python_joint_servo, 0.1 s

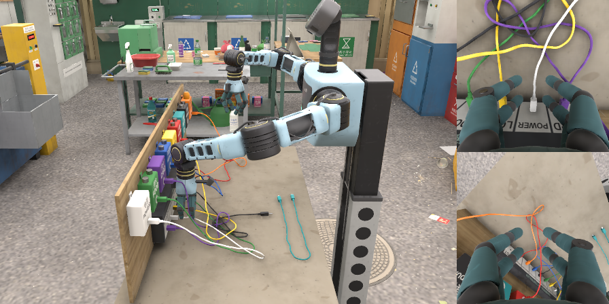R joints 98 76 -86 125 -81 98 87, 383 -278 1116, 1 1 -100, -80 59 0, 30, tips 18 -23 131, 19 23 131, -19 23 131, -19 -24 131. L joints 87 43 -108 84 -91 69 134, 526 233 923, 1 0 -100, -4 100 0, 35, tips 19 27 131, 19 -24 131, -19 -24 131, -19 24 131. Torso joints 783. Base. Camera 330 1406 1657, 4 -91 -40, -100 -4 -1
right.servo_j([1.714, 1.320, -1.498, 2.188, -1.422, 1.702, 1.517])
right.gripper.move(0.030)
right.move_thumb(0.018, -0.023, 0.131)
right.move_index(0.019, 0.023, 0.131)
right.move_middle(-0.019, 0.023, 0.131)
right.move_ring(-0.019, -0.024, 0.131)
left.servo_j([1.511, 0.744, -1.881, 1.464, -1.589, 1.209, 2.346])
left.gripper.move(0.035)
left.move_thumb(0.019, 0.027, 0.131)
left.move_index(0.019, -0.024, 0.131)
left.move_middle(-0.019, -0.024, 0.131)
left.move_ring(-0.019, 0.024, 0.131)
torso.move(0.783)
base.move(0.000, 0.000, 0.000)

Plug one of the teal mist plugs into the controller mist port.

right.servo_j([1.735, 1.240, -1.520, 2.206, -1.392, 1.685, 1.136])
right.move_index(0.019, 0.024, 0.131)
right.move_ring(-0.019, -0.023, 0.131)
left.servo_j([1.587, 0.813, -1.865, 1.621, -1.582, 1.282, 2.423])
left.gripper.move(0.031)
left.move_thumb(0.019, 0.024, 0.131)
left.move_index(0.019, -0.023, 0.131)
left.move_middle(-0.019, -0.023, 0.131)
left.move_ring(-0.019, 0.024, 0.132)
torso.move(0.784)
